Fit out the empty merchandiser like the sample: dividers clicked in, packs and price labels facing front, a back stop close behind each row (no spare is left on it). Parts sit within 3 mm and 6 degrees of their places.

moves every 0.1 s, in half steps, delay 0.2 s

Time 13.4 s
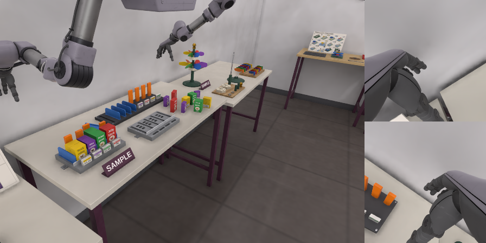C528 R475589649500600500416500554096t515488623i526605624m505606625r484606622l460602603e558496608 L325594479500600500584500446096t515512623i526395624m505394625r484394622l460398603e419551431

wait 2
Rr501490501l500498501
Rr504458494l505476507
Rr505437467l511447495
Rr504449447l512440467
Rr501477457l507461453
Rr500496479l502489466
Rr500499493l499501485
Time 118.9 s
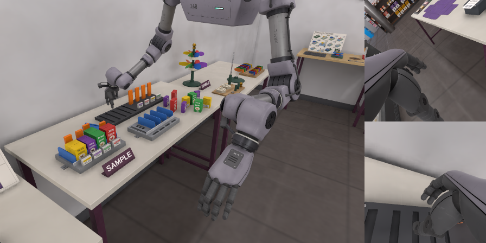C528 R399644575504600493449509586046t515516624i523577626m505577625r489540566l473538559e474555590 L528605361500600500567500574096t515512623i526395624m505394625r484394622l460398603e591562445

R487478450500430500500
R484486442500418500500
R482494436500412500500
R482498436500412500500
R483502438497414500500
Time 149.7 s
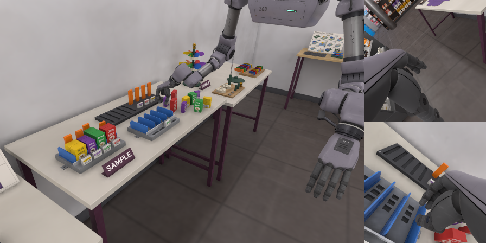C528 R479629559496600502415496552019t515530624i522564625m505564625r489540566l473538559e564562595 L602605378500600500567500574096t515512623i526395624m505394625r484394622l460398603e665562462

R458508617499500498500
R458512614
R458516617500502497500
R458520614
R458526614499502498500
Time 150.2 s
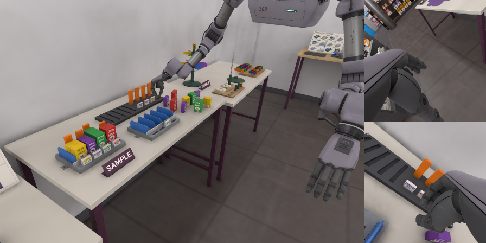C528 R468630590498600501415498552019t515530624i522564625m505564625r489540566l473538559e550546620 L602605378500600500567500574096t515512623i526395624m505394625r484394622l460398603e665562462

R462532606
R471536582
R483536553500500500500
R492526523
R498510507
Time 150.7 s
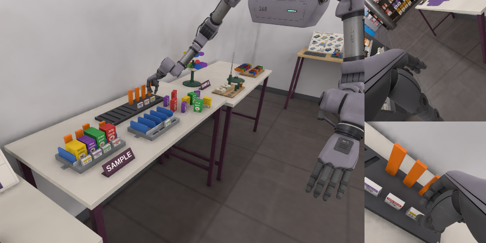C528 R457639619500600500416500554019t515530624i522564625m505564625r489540566l473538559e541540624 L602605379500600500567500574096t515512623i526395624m505394625r484394622l460398603e665562462

hold
hold
R497512500
R494522499502500499500
R496528498
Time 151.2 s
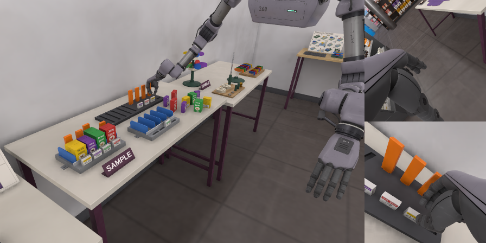C528 R456641621500600500416500554019t515530624i522564625m505564625r489540566l473538559e541542621 L602605378500600500567500574096t515512623i526395624m505394625r484394622l460398603e665562462

R500526500
R503526500
R500522500
R499512498
hold
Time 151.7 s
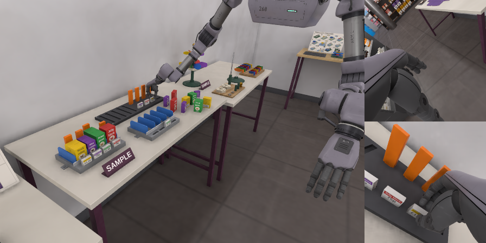C528 R456648621500600500416500554019t515530624i522564625m505564625r489540566l473538559e540548614 L602605378500600500567500574096t515512623i526395624m505394625r484394622l460398603e665562462

R500500500
hold
Ri500498500m500498500
Rt500504500i500495500m500495500
Rm500495500
Ri499495500m500495500
Rt500503500i499495500m500495500
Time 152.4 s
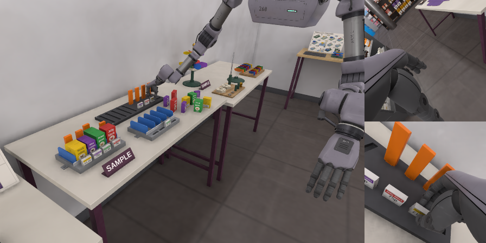C528 R456649621500600500416500554016t515531624i522562625m505562625r489540566l473538559e540549612 L602605378500600500567500574096t515512623i526395624m505394625r484394622l460398603e665562462

Rt500503500i499495500m500495500
Rt500499500i500499500m500499500
Rt501510497i500495498m500496498r500500499l500500499
Rt502520493i499491496m500492495r500500497l500500497
Rt503527489i499487494m500488493
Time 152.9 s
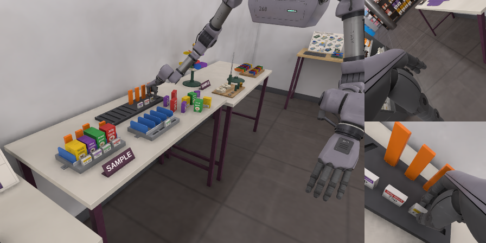C528 R456649621500600500416500554009t515533625i521556626m505556626r489540566l473538559e540549612 L602605378500600500567500574096t515512623i526395624m505394625r484394622l460398603e665562462

R500494500r500500497
R498462501i499486494m500488494r500500497l500500498
R501430494l500500498
R507426457502500503500r500500497l500500498
R517438410504500505500r500501497l500501498
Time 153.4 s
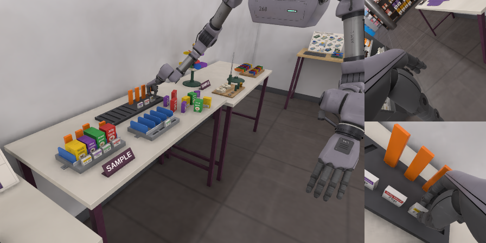C528 R456646621500600500416500554005t515535624i521556625m505555625r489540562l473538556e540547615 L602605378500600500567500574096t515512623i526395624m505394625r484394622l460398603e665562462

R523458378506498505500
R524472369506498505500r500501498l500501498
R523480365508500507500
R524486359508500507500r500501498l500501498
R523490358508498507500
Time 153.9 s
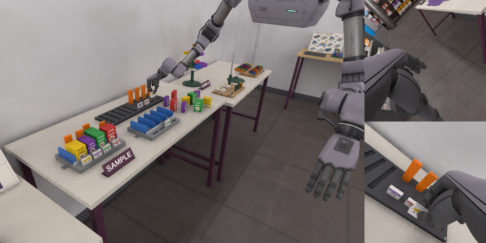C528 R460631599496600505415494553005t515535624i521556625m505556625r488541558l473539553e545544620 L602605378500600500567500574096t515512623i526395624m505394625r484394622l460398603e665562462

R524492359506498508500
R523494365506498508500
R523498362508498507500
R523502365508498507500
R523504362508498507500
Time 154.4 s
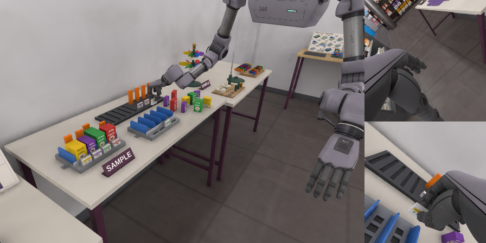C528 R466628562489599512416484551005t515535624i521556625m505556625r488542556l472540551e556563592 L602605379500600500567500574096t515512623i526395624m505394625r484394622l460398603e665562462

R525510361506500508500
R523514362505500506500
R522528376505498506500
R517540400505498506500
R511546444
